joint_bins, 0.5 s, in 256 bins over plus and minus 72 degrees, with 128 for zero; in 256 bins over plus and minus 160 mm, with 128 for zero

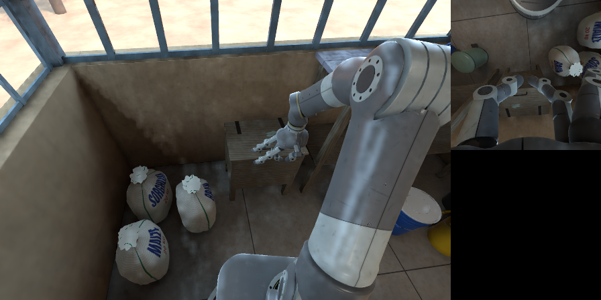R joints 17 28 14 110 -23 50 -102, 569 -46 1030, 0 0 -100, -3 100 0, 8, tips 0 -17 176, 30 119 162, 0 14 178, -30 125 157. Torso joints 859. Base. Head 4 50. Camera 17 162 1724, 64 4 -77, 7 -100 0

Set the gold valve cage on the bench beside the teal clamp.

128 128 128 128 128 128 128 15 128 128 128 128 128 128 128 128 128 128 128 128 128 158 125 107 128 128
